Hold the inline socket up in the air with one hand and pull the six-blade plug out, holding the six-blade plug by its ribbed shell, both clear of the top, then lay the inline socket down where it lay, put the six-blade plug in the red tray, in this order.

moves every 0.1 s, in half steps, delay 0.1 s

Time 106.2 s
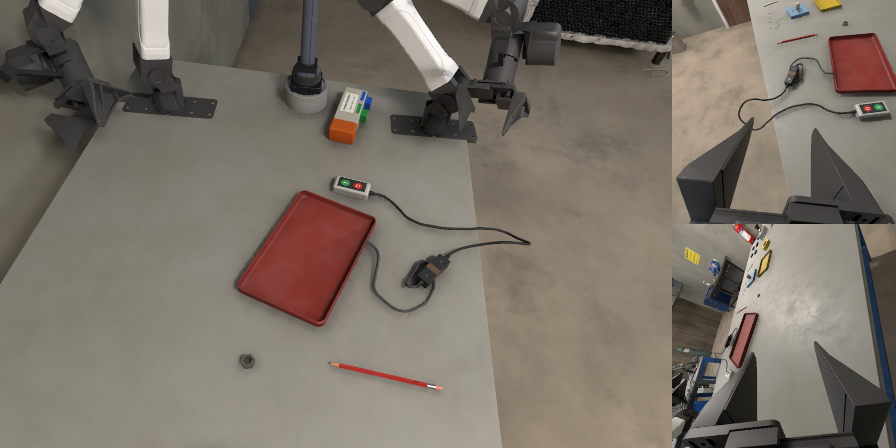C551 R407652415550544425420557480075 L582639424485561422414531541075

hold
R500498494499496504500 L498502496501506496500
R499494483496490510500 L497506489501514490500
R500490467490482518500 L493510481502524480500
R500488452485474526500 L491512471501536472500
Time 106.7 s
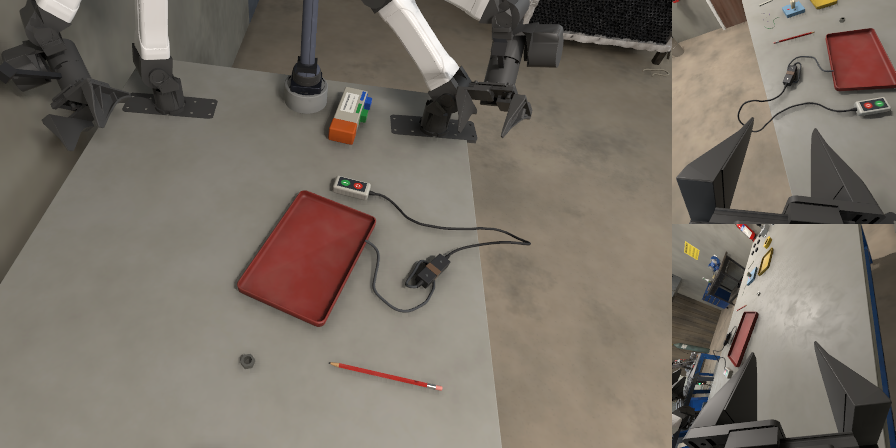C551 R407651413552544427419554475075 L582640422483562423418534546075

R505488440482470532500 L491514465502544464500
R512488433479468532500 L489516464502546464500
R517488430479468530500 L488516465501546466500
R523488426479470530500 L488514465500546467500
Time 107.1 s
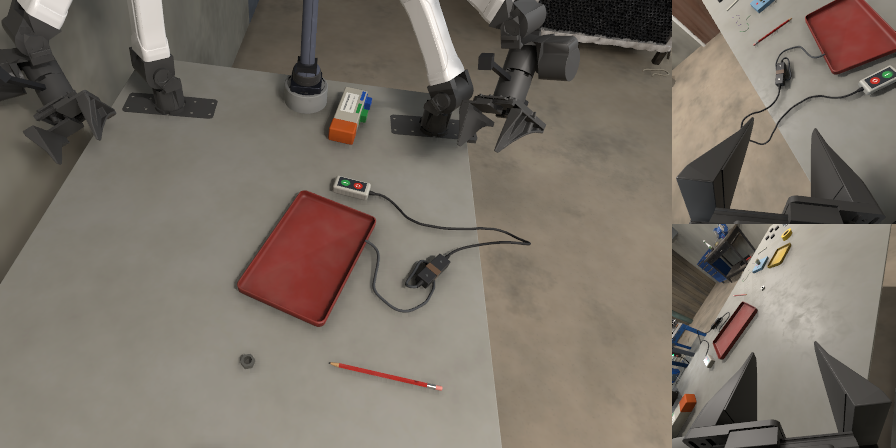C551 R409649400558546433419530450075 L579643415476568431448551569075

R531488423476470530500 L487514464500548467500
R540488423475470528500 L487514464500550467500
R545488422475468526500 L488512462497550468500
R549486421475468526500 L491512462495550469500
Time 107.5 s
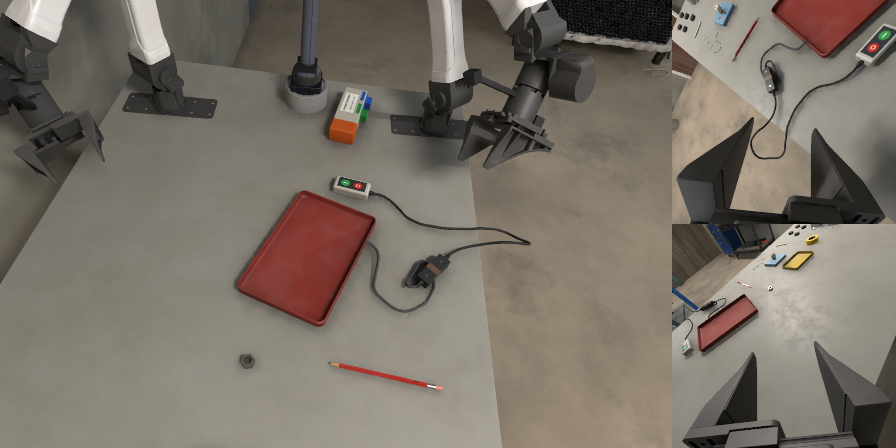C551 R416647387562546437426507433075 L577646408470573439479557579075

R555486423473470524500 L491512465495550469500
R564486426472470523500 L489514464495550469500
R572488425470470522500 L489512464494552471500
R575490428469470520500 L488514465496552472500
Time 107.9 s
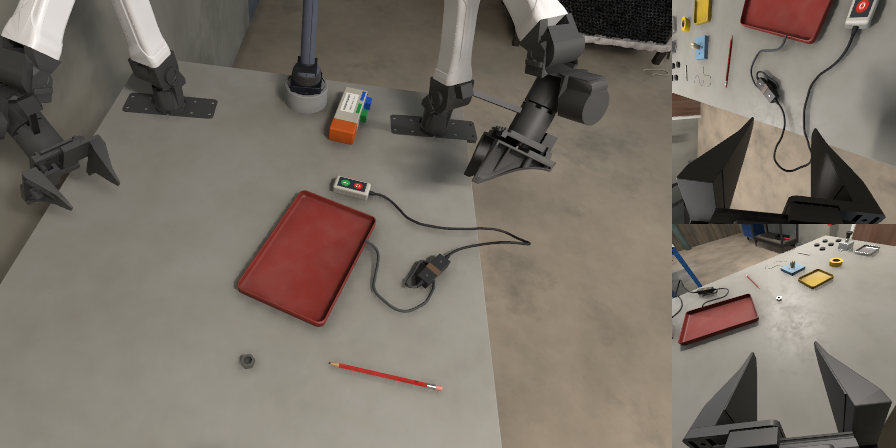C551 R427644373568545442443483420075 L575648400467578447517561578075

R581492433469472520500 L488514468496550472500
R586494437468472517500 L488514468494550473500
R590494441470472516500 L488514468494550473500
R593494444468474515500 L488514468494550473500
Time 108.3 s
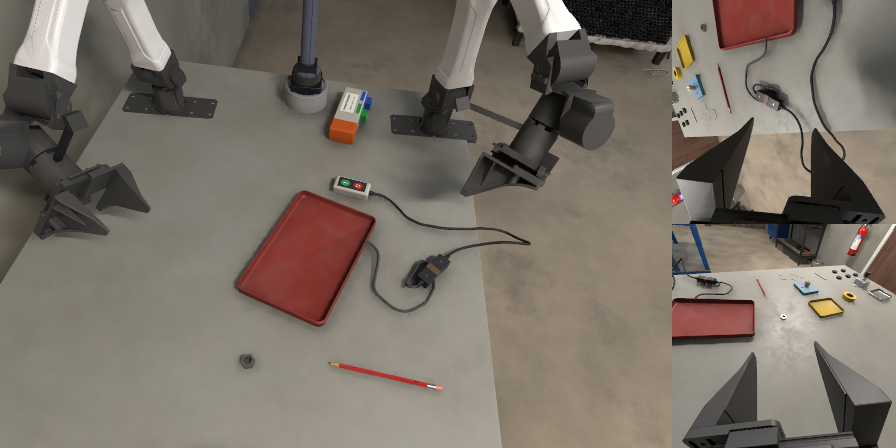C551 R446642359575541448465457417075 L573651392465583456557556560075

R596492449467474513500 L490514469493552475500
R598492456468474512500 L491516468494552476500
R600492463468474512500 L490516467494552476500
R600494469468474509500 L488516468492552476500
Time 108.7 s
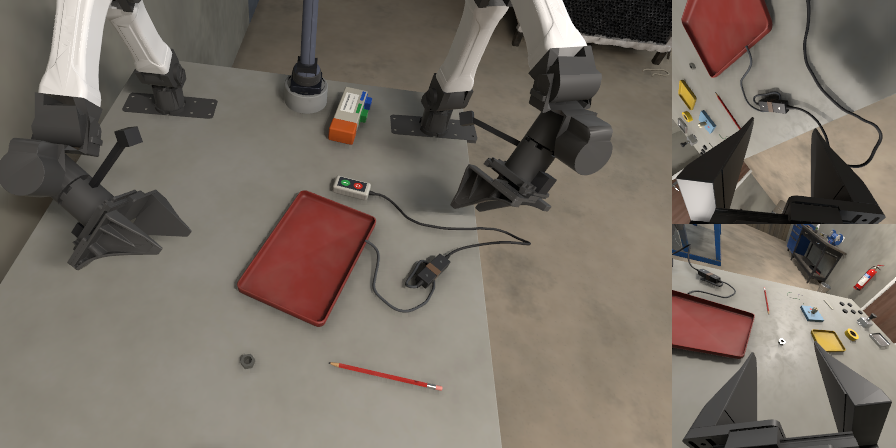C551 R465640351580536453483438424075 L571654386465587464582547533075

R601494474466474508500 L490516469492552476500
R604496480468476506500 L491518471493550478500
R607498488466476505500 L491520468493552478500
R610500494468474503500 L491520471492552479500
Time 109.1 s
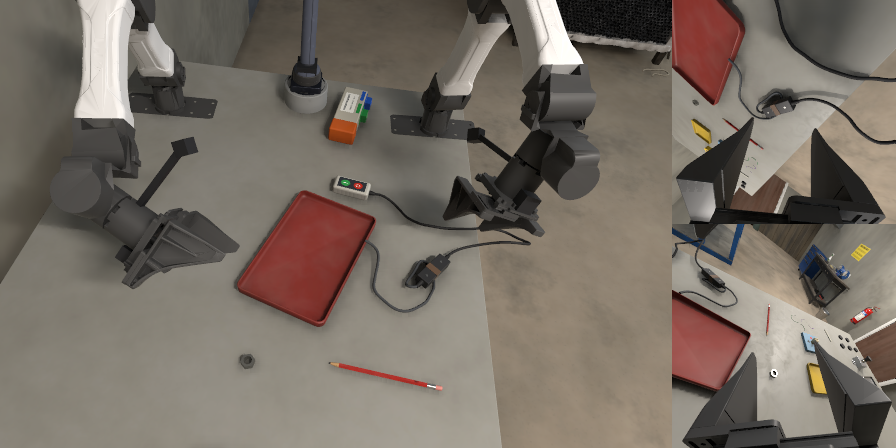C551 R485639347587529460498422437075 L569657379467590470594534499075

R606502501466474502500 L490520472492552479500
R605500508466476502500 L489520474492552479500
R602500521466476499500 L490522472492554479500
R599500530467476498500 L491522474493554481500
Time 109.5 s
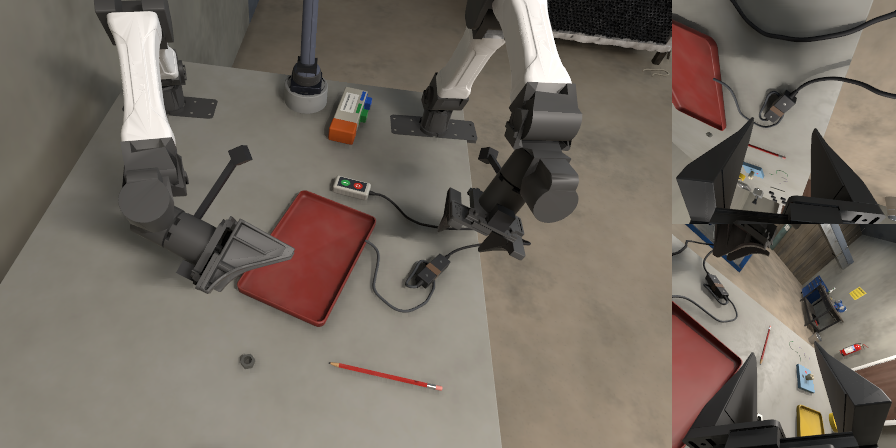C551 R502639349592523468506411454075 L567660374470592475592521468075

R593502534469478496500 L492522476493548483500
R580502534474482496500 L490520481494542486500
R560502529480486495500 L494516486495532488500
R541502523486488498500 L495510490498524490500
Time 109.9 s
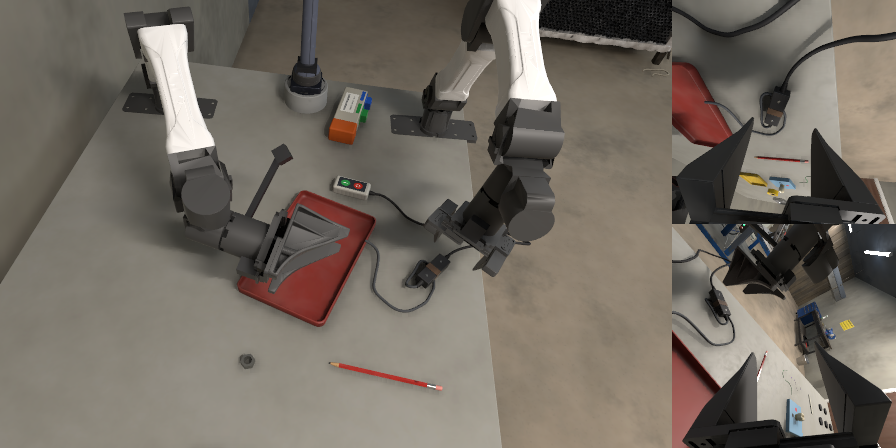C551 R519638356596515477508404472075 L566664370473594479580510440075

R526500515490492499500 L497506495500514494500
hold
R506502503 L500504500
hold
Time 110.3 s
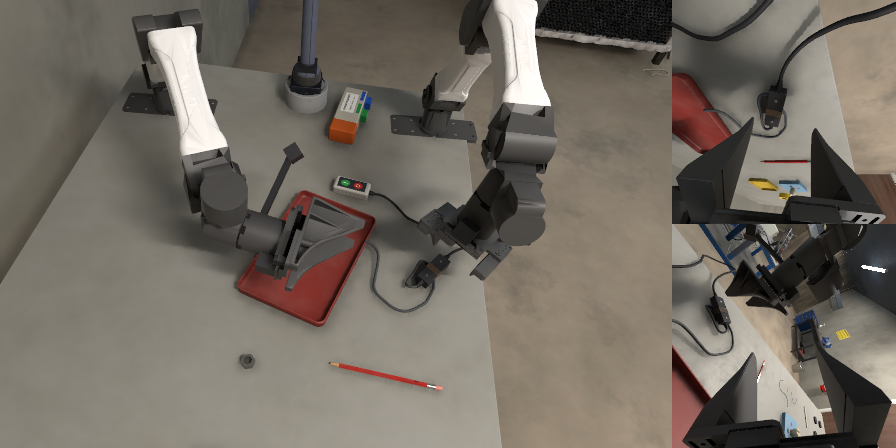C551 R523638358597513480509403478075 L565665369474594480575507434075

L500504500500502497464
L493508499
L481514497
L471520493499500499500
L468526490496500499500
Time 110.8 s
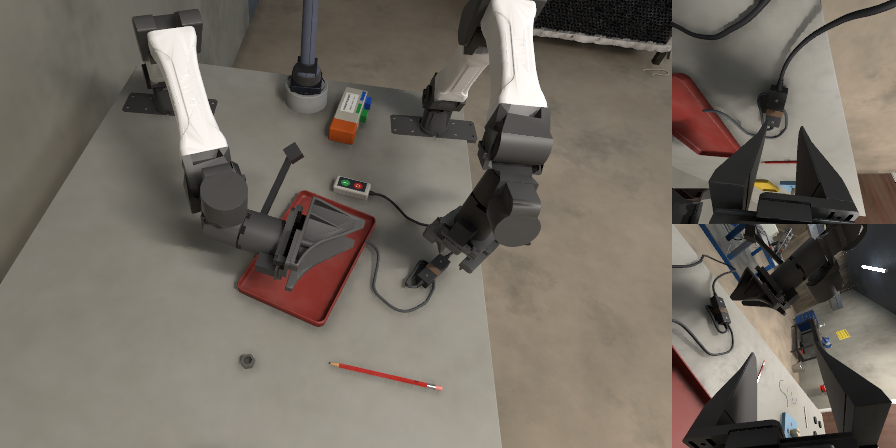C551 R523638358597513480509403478075 L564666369475595480575506434039

L470534492
L471538493497498497500
L477536493
L484532497
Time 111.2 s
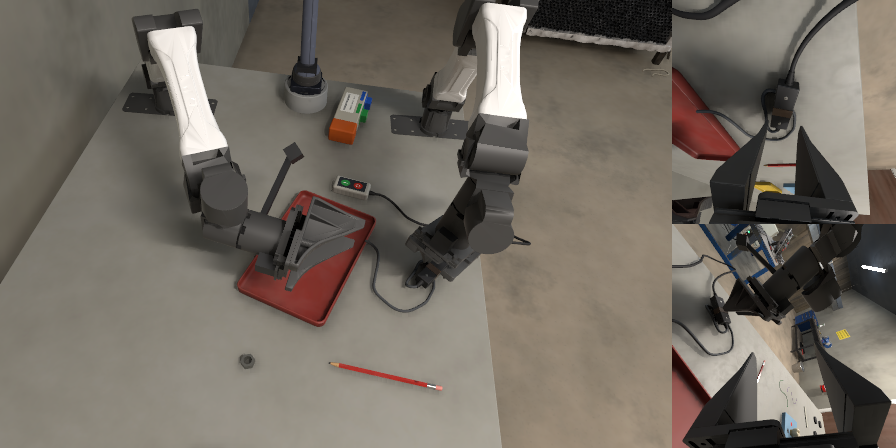C551 R523638358597513480509403478075 L557672366476594476575503434039

L491528498
L496524499
L497518497
hold
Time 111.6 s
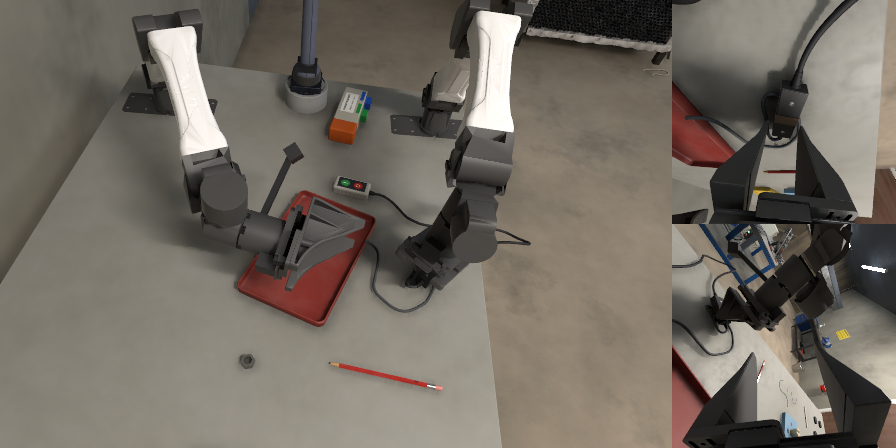C551 R523638358597513480509403478075 L555676365476594476575503434039

hold
L500506503501500499461
hold
hold
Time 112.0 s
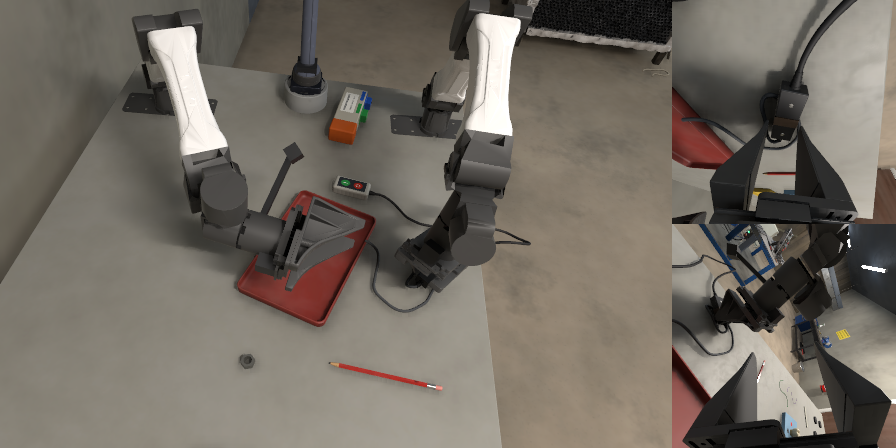C551 R523638358597513480509403478075 L555676365475594476575503434024

L500506500
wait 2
R506504503 L500490500500498500500
R507504504 L499474499502494504500
R509504502497500500500 L494464497504486520500
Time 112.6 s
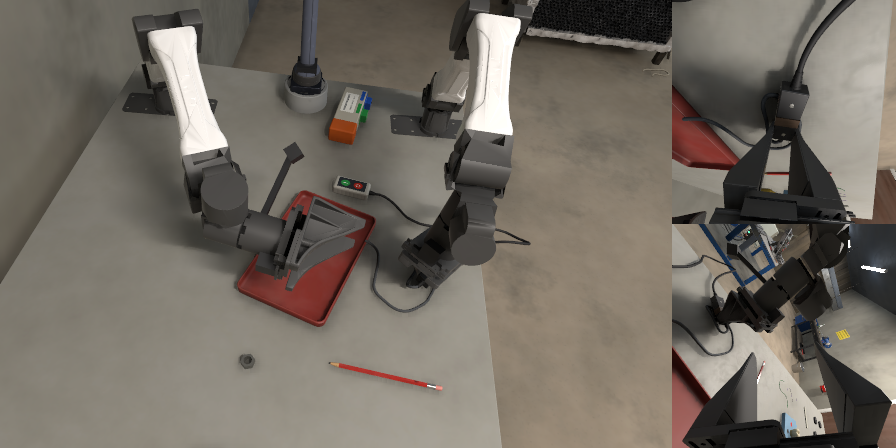C551 R523638358597513480508403478075 L556674366475594477576504435024

R509506502 L493458493506476535500
R509506502499500501500 L495456490508468545500
R507508504497500503500 L494454489507466546500
R507506504 L490456491507466546500
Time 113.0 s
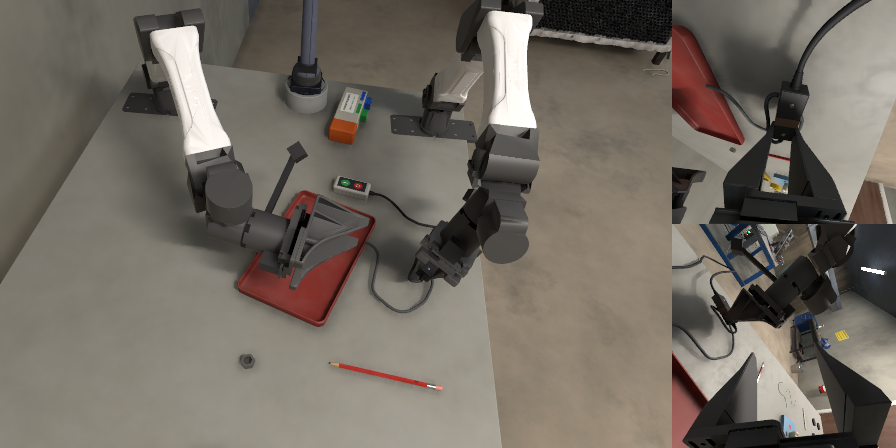C551 R524638359597513480509403480075 L555668364456586475583528451024

R507504504 L488454489508466548500
R507502504499502501500 L488454489510466549500
R507502504 L488454489508466548500
R509500505497500503500 L488456489508466548500
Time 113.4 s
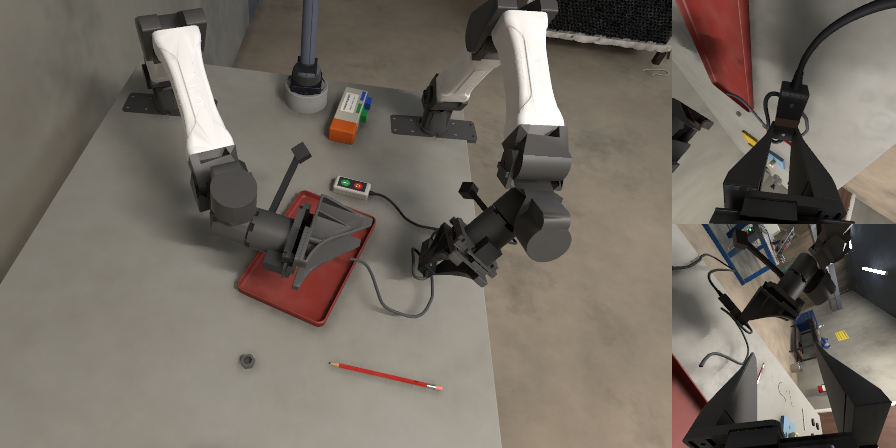C551 R526639359597514479510402480075 L553661362438571467578556473024

R509496505 L488456487507468549500
R507494504 L486458485507468549500
R509490502497502500500 L486458485507466549500
R509488502496502502500 L486458485510466549500
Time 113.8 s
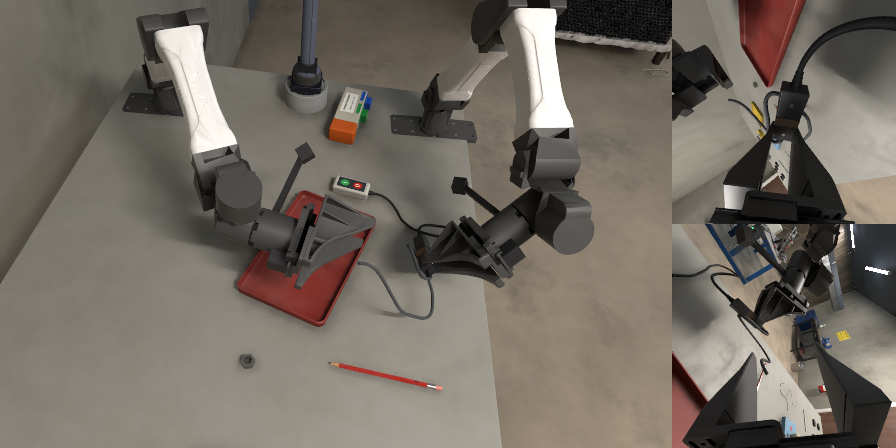C551 R527640360597515479511403480075 L551656360428554457563577490024

R509492502 L488460487510468549500
R507492504496500502500 L486460485507468549500
R507490504 L486460485507468549500
R509492502496502502500 L486458482507468549500
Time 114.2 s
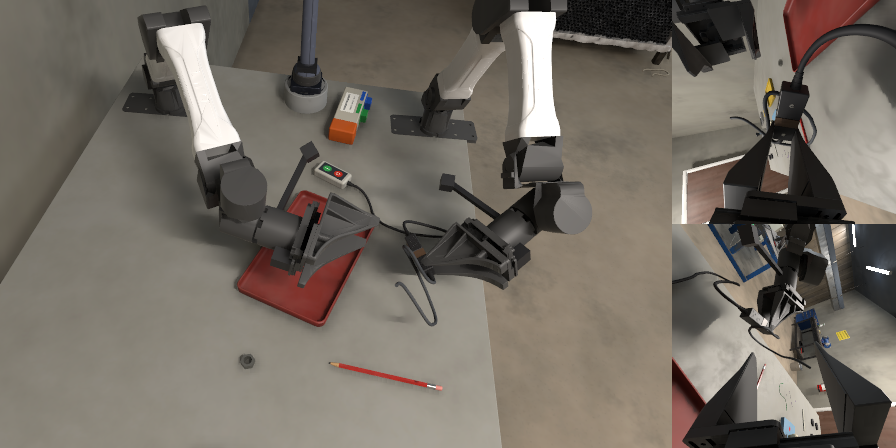C551 R528639360596516478512402482075 L548650356426531440532594509024

R509492502 L490460481507470546500
R507492504 L492462482507474541500
R506492505497500500500 L489470485505478534500
R504492504 L491484489504484525500
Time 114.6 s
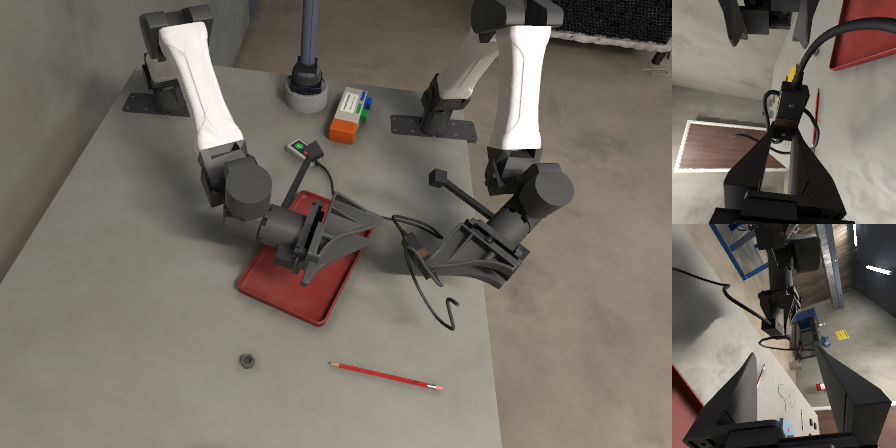C551 R529639361596516478512402483075 L547643352433514427502599517024

R504492504 L493494493504490520500
L497498497503494511500
R503492503
hold
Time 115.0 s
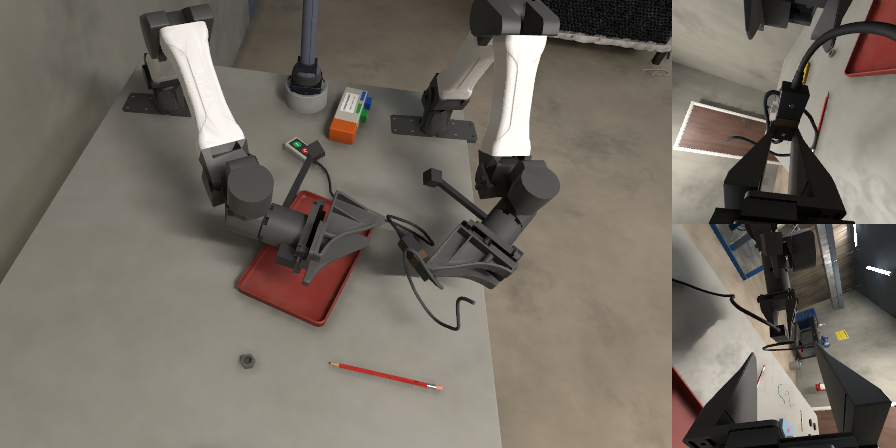C551 R530640361596516478513402483075 L547643351436510424493598519024

hold
hold
R517498499499498499477
R532506494498496496500
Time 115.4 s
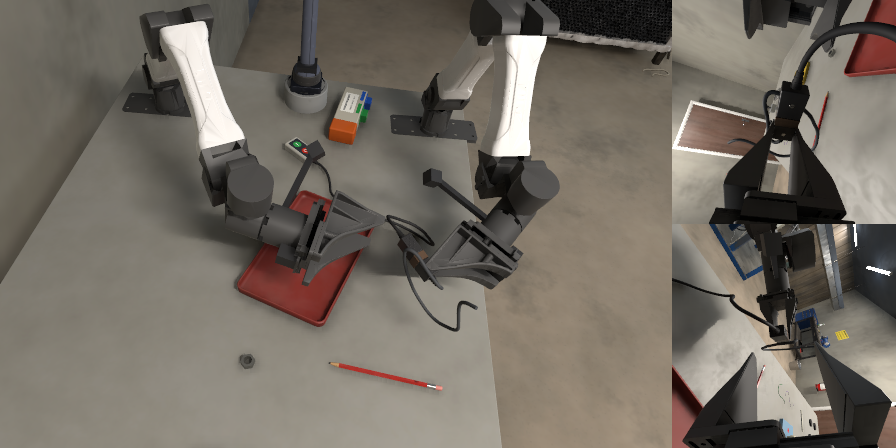C551 R530640361596516478512402483068 L547643351436510424493598519024

R545514492500494494500
R548522492501492493500
R544522496503492494500
R537518498
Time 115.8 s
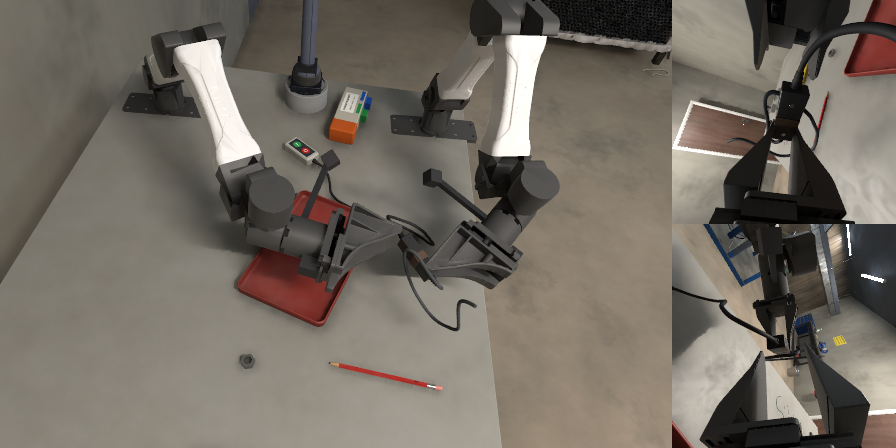C551 R539642360598512482509402484052 L547643351436510424493598519024

R528510501
R521504503
R514502502
hold
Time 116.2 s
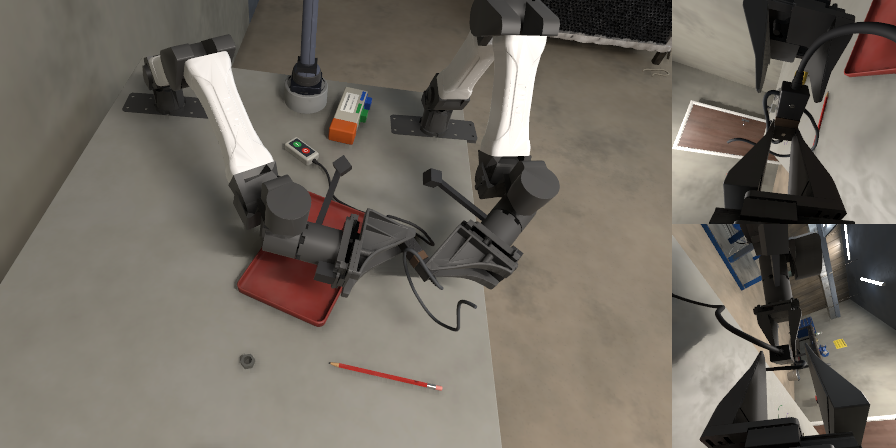C551 R543642360598511483508402484052 L547643351436510424493598519024

hold
R503508500501500501460
R503508500501500501460
R503508500503500500460
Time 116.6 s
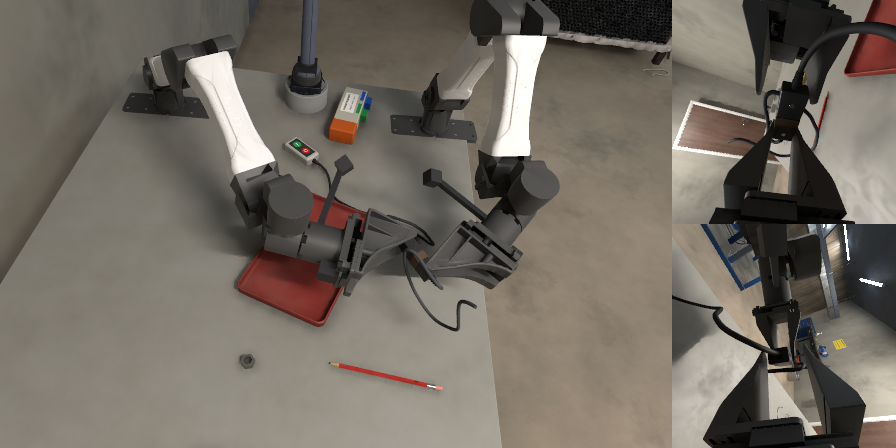C551 R543643360598512484509402484026 L547643351436510424492598519024

R504504498501500499474
hold
R506500503500500500500
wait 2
R504490514494492497500 L512510489506490503500
R506476527487486494500 L528520477513480504500
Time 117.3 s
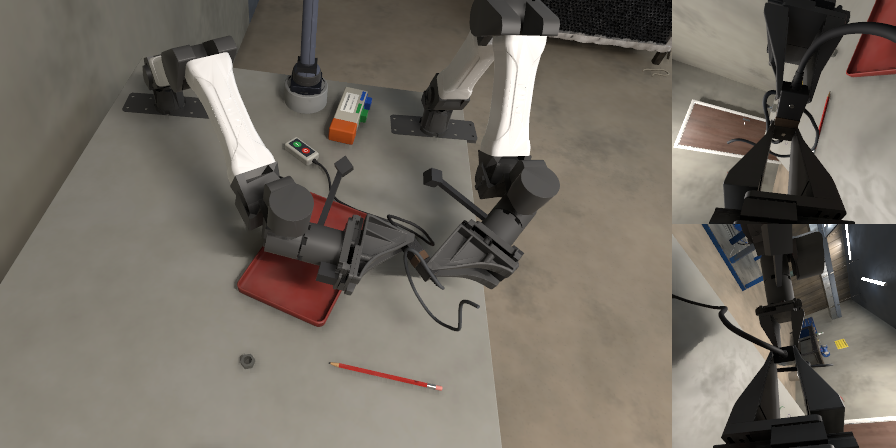C551 R543643360598511484509402484024 L547643351437510423492598519024

R505464539482478490500 L541530467519472503500
R506450551477472487500 L557542457524462503500
R505438563471464485500 L576552447529452504500
R504432573466458483500 L591560440531444504500
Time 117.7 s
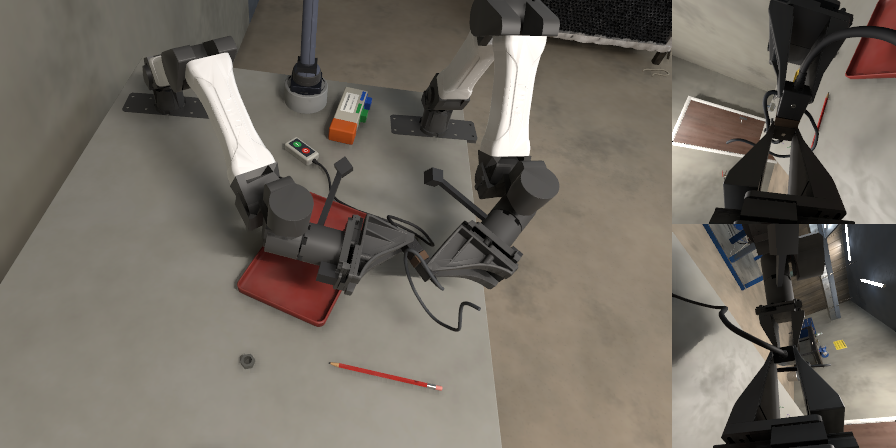C551 R543642360598511485508401486024 L548643350438511422489597522024

R504442576477456487500 L594548437521444497500
R503456578491458489500 L594534434508444491500
R502466579504458493500 L592520432498446485500
R502480579515458495500 L594504431488446481500
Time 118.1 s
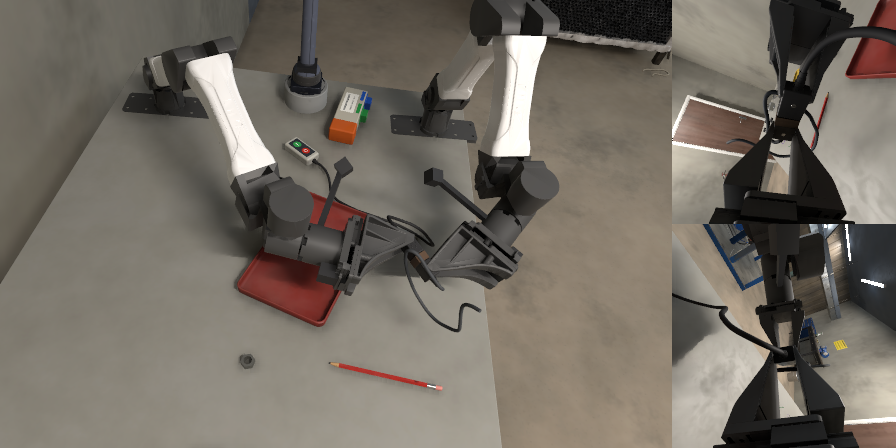C551 R543643360598511485509402484024 L549643350439511422491597521024

R503490581525458499500 L595488427478446480500
R503496581530460500500 L595476427473446479500
R503488581518458498500 L594484428484446485500
R505474579504458493500 L594500431495446493500
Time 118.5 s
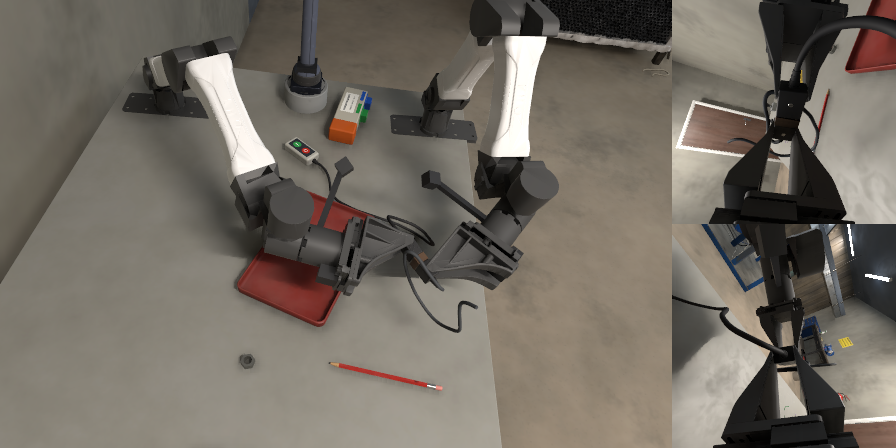C551 R543643361598513485510403479024 L549644350439510422495598517024

R503460578491458489500 L594514434507444498500
R504448576479458487500 L594530437517444502500
R504436576469456483500 L594546442527444506500
R506428578465456482500 L593554444530446505500
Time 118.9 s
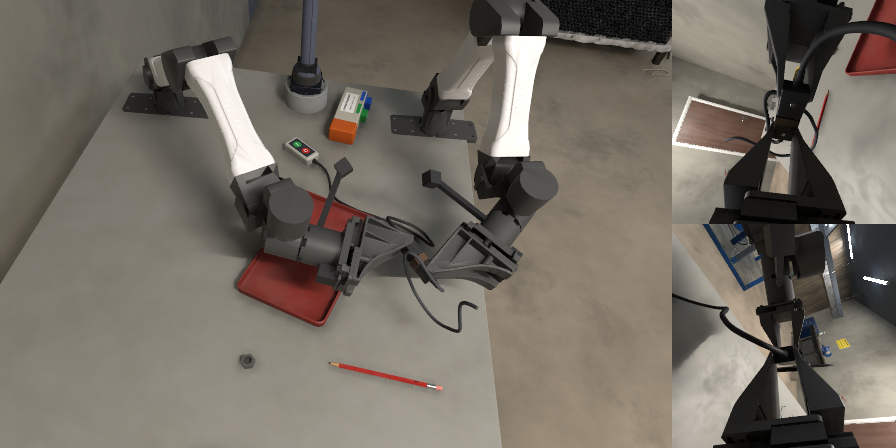C551 R543643360598511485509402485024 L549644350439512421490597523024

R506436578476458484500 L592544442518446498500
R507452579489458488500 L591530440505448488500
R506464580502458491500 L593516435493448483500
R505476582514458496500 L592502432485448481500
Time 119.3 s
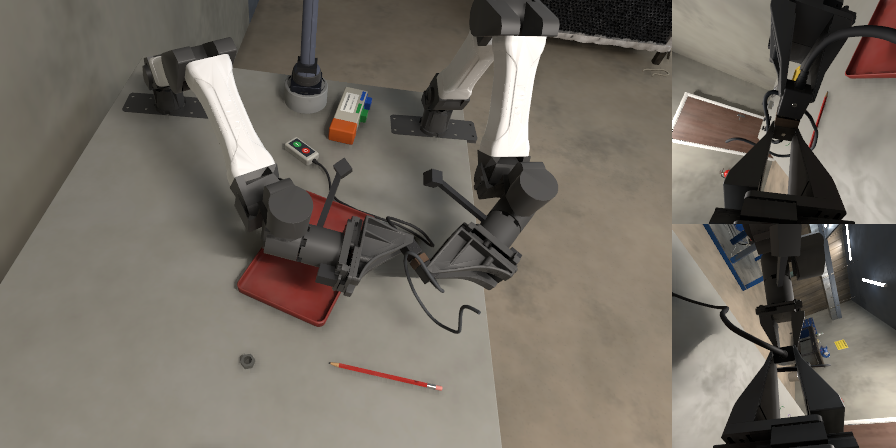C551 R543643360598511485509402483024 L549644349439511421490597522024

R505488582524460500500 L592488432476448479500
R503498583530460500500 L592476430473448479500
R503486581518460498500 L592486432484448488500
R505472579504458493500 L593500435498448496500
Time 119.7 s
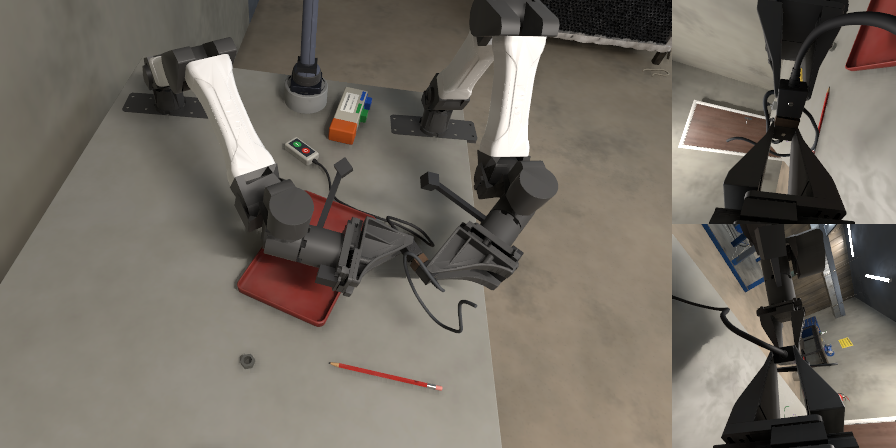C551 R543644361598513486510403479024 L549644349440510421496599516024

R507460579491458489500 L593514435509448502500
R507446576479458487500 L591528437519446506500
R507434576469458483500 L590542441526446507500
R507426576465458482500 L592552445530448505500
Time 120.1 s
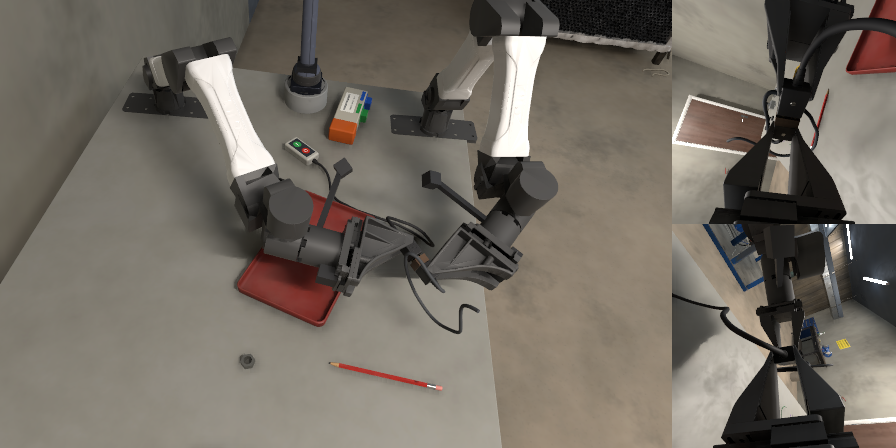C551 R543643360598511485509402484024 L549644349440512421490597522024

R507436576476458484500 L592542442517450496500
R507452579491458489500 L590528441504450487500
R507462582504458493500 L590512438492450482500
R505474582514458496500 L593498435483452480500
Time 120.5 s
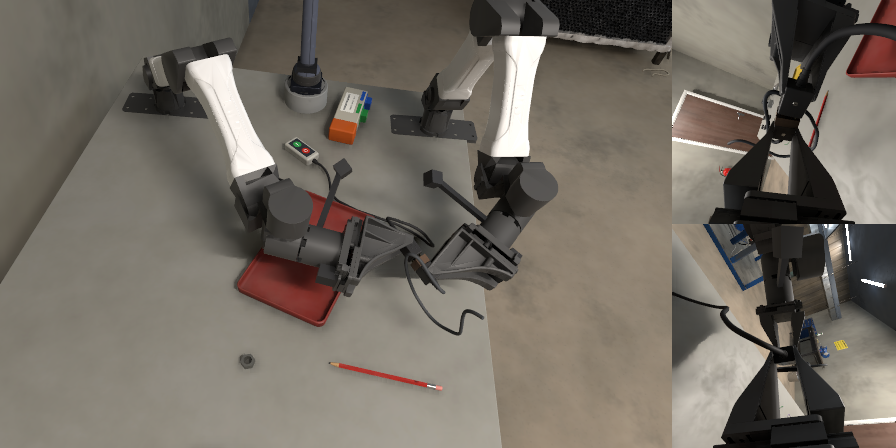C551 R543643360598511485509402484024 L549644349440512421490597522024

R505486582524460497500 L591484434476452479500
R505494579528462501500 L585470434472452480500
R506482553508474497500 L552488463488472492500
R503464530484484491500 L525516484512486508500
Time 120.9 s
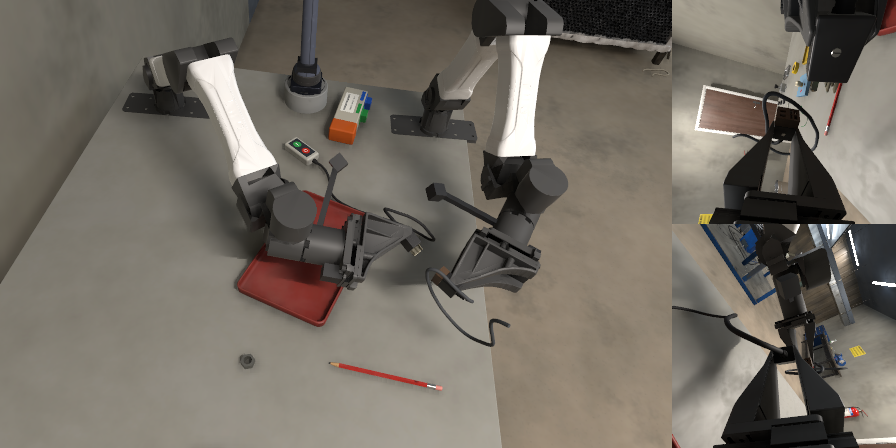C551 R543645367599514498513405472024 L557642343454508411499600509024

R505450518469490486500 L515528492522490517500
R505450515465492485500 L508530497525490520500
R504452514464492486500 L507532501527492518500
R501454511465494488500 L509534505527494518500
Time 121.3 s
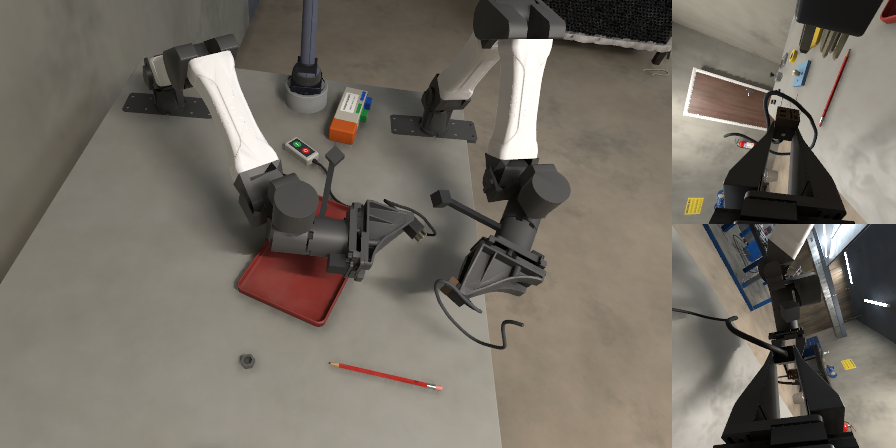C551 R544640369600508501508401487024 L559647342458515411489597521024

R502462510477494490500 L502526504519496512500
hold
R500478508493496496500
hold
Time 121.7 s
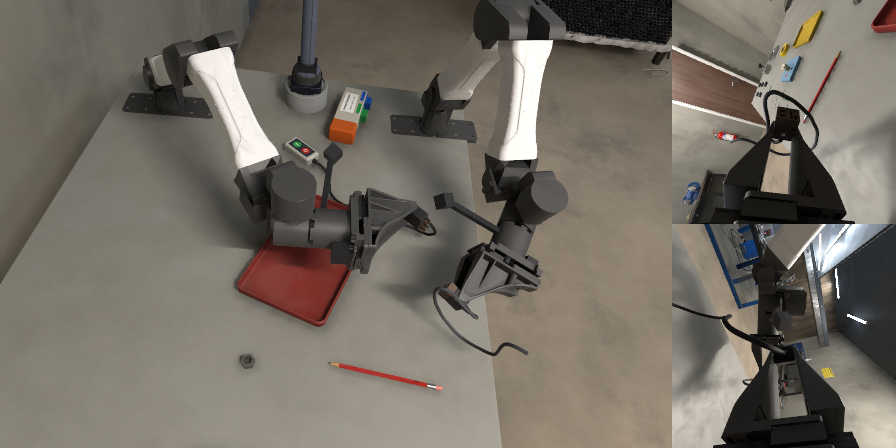C551 R544636369600503501503400500024 L560651343458522412481593532024

hold
hold
hold
hold
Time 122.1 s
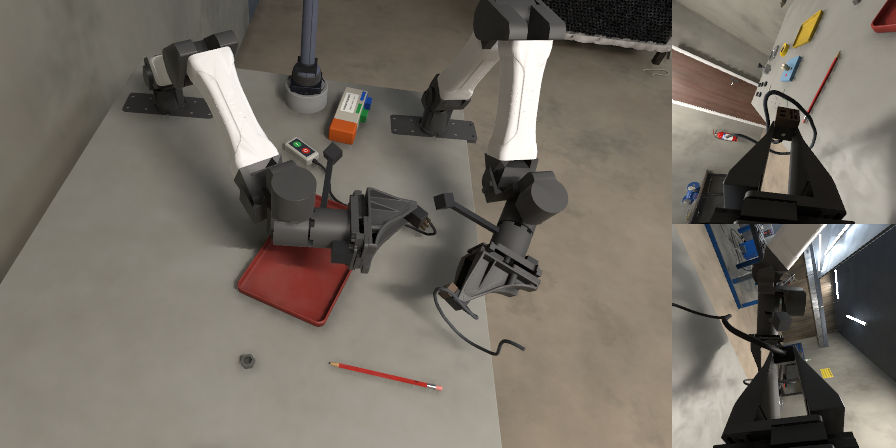C551 R544636369600503501503400501024 L560651343458522412481593532024

hold
hold
L503504500500500500500
R496484510495500503500 L502504504498506493500
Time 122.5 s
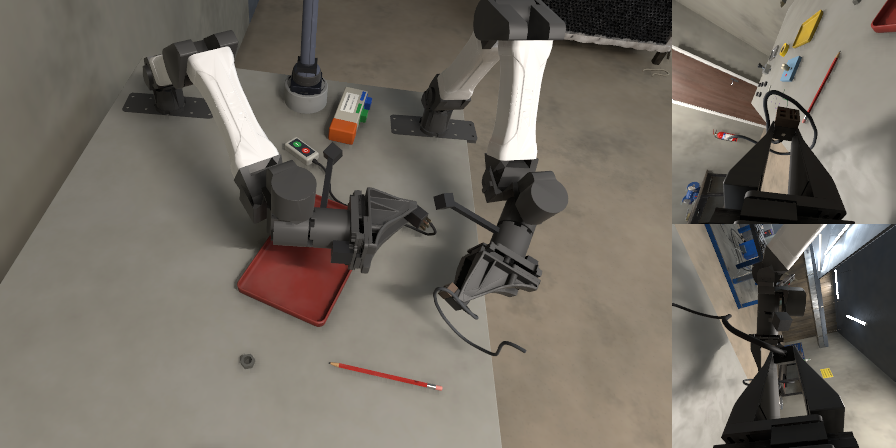C551 R544636369600503501503400501024 L560651343458522412481593532024

R491488510492506512500 L496504510498516485500
R488496516491512522500 L494502516496526472500
R483502517490516529500 L493496520492534464500
R477508511489520533500 L493490523488538460500
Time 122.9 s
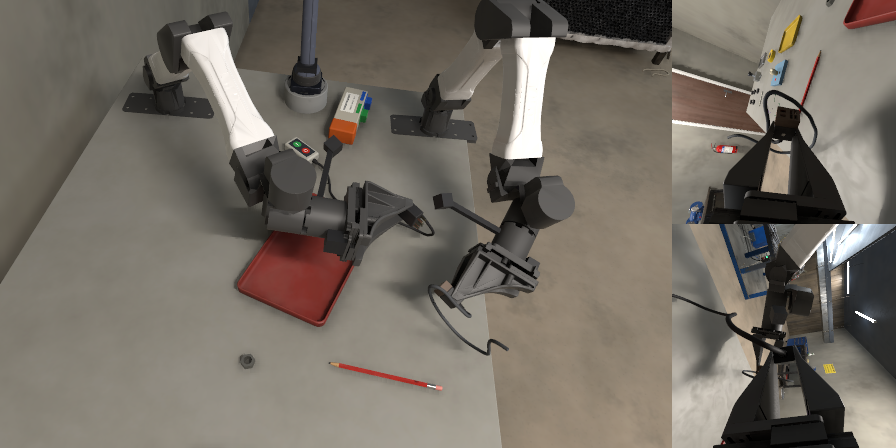C551 R541636371598516493516401506024 L559654346450530419502594534024

R475512510489520536500 L491488522486542458500
R474514511489520536500 L493490520486542458500
R474512511491520535500 L493494520488540460500
R475512513491522535500 L494498522489540458500
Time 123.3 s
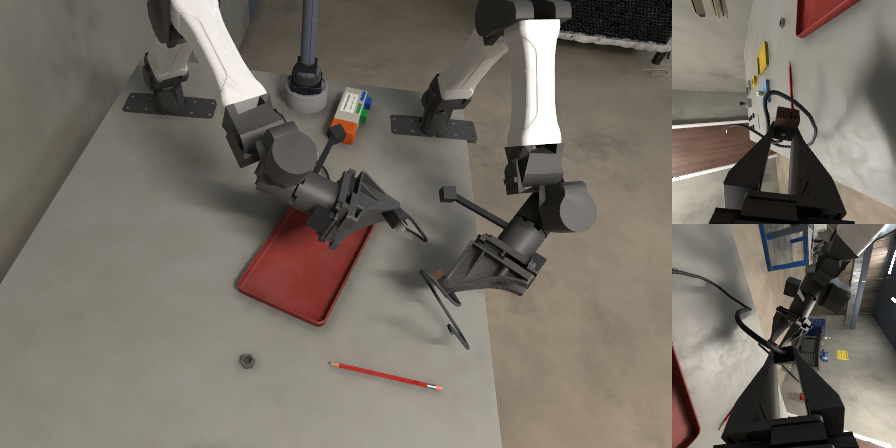C551 R536640372590538478541409508024 L557655351439542433537590524024

R475510513491522535500 L497498521489540458500
R472508513491522535500 L493502520489542458500
R471506512491520535500 L491512522491542459500
R471508512489520536500 L491518522493542459500
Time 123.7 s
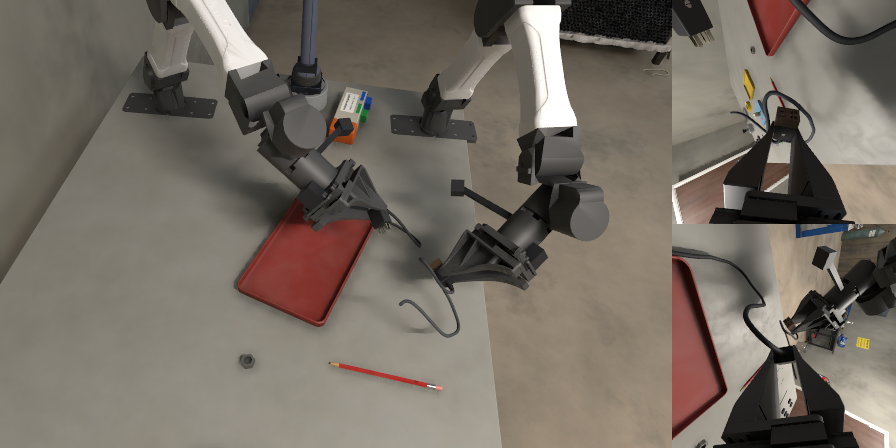C551 R530644374574556462562422506024 L557656355437557447565576504024

R471510512488520535500 L495520520495540458500
R470510513489522533500 L497520519493540459500
R470510513491522535500 L498520517492540458500
R471510512489520536500 L497520516492540458500
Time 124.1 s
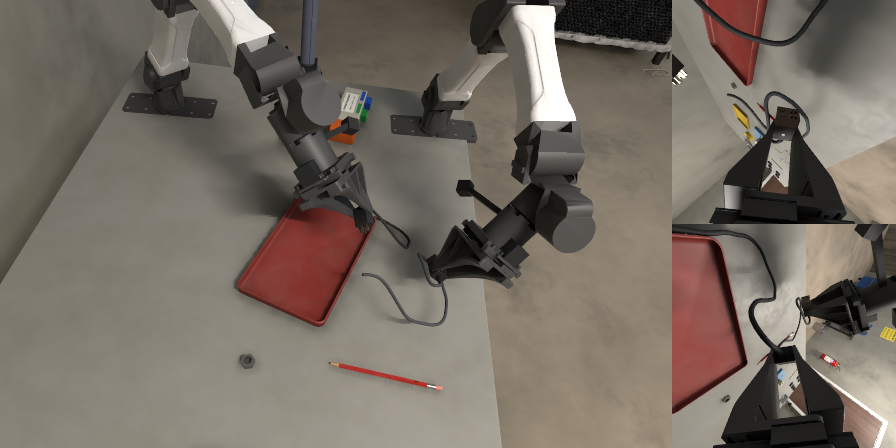C551 R525647375552568448580439500024 L556661360443573461582554482024

R472510513489520536500 L497522516492540458500
R474506511491520535500 L497526516493540459500
R474500511489522533500 L498528514495540458500
R474500509486522533500 L499528513493540456500
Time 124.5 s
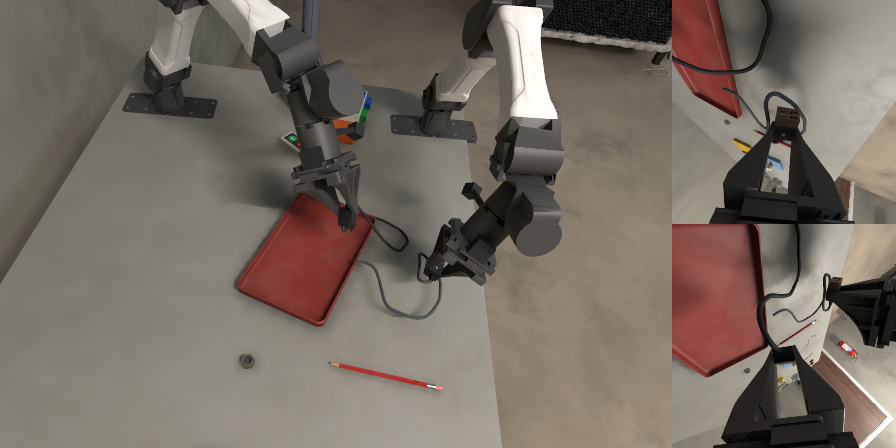C551 R519650378526574438592461491024 L555666363458586472586528456024

R472508510488520535500 L502526510493540459500
R472514510492520536500 L503528508494536465500
R474516511492522536500 L502530507496528472500
R477514511493520532500 L499534507498516482500
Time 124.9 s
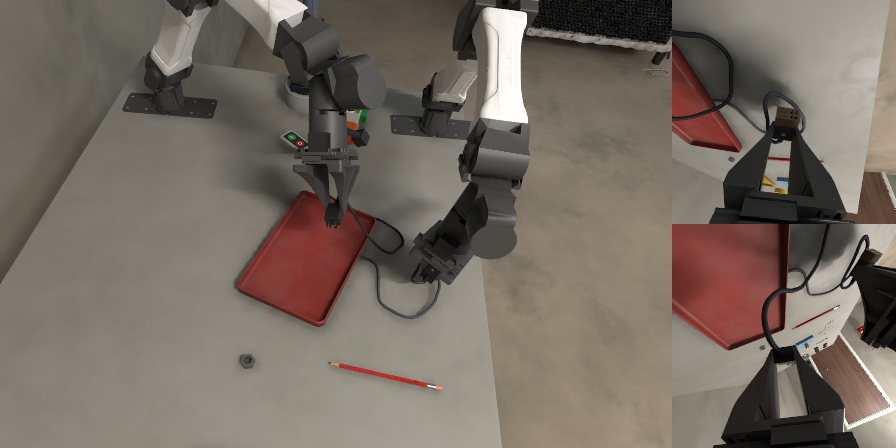C551 R514652379499572431596481480024 L556671364473593476577505436024

R478510510494516527500 L496538504
R483506507495512520500 L496534504
R489504503495508514500 L497524503501502499526
R495502503 L499514501
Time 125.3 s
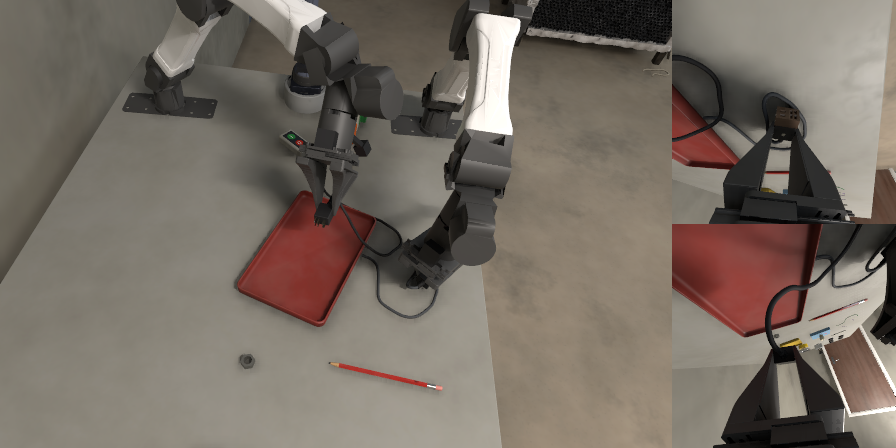C551 R510653380484569429596493472024 L555676365476594476575503434028

hold
R499502501500500503500 L500508500500500500500
R499502501
hold
